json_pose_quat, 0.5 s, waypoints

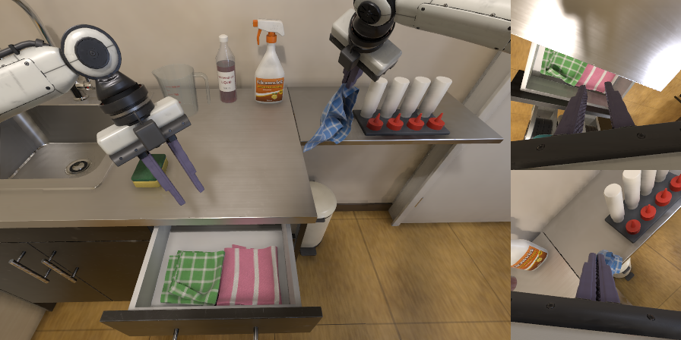R 713 -231 1108, 60 -20 -77, -69 -62 -37, 2. L 439 131 1014, -14 -32 -94, 60 -78 18, 32. Base. Head 0 46. Camera 151 0 1371, 70 0 -72, 0 -100 0
{"right": {"position": [0.713, -0.231, 1.108], "rotation": [0.051, -0.836, 0.431, -0.335], "gripper": 0.002}, "left": {"position": [0.439, 0.131, 1.014], "rotation": [0.134, 0.937, 0.301, -0.118], "gripper": 0.032}, "base": [0.000, 0.000, 0.000], "head": [0.001, 0.801]}

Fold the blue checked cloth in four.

{"right": {"position": [0.683, -0.201, 1.168], "rotation": [0.123, -0.791, 0.505, -0.323], "gripper": 0.003}, "left": {"position": [0.469, 0.136, 1.029], "rotation": [0.187, 0.877, 0.414, -0.159], "gripper": 0.031}, "head": [0.001, 0.799]}
